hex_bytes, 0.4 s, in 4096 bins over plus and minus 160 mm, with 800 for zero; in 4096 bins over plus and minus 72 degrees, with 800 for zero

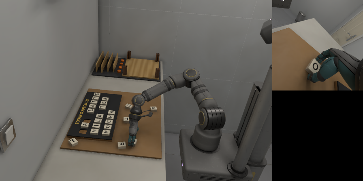R 42 909 984, 0 100 0, -26 0 -97, 47, tips 13 9 105, 18 69 105, 4 68 105. Base. Camera 939, 3 52 86, 100 -6 0

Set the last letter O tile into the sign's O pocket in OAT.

8068007AD800800800B6580B8267FC7FE7C97FC7FA7E47FD800800800
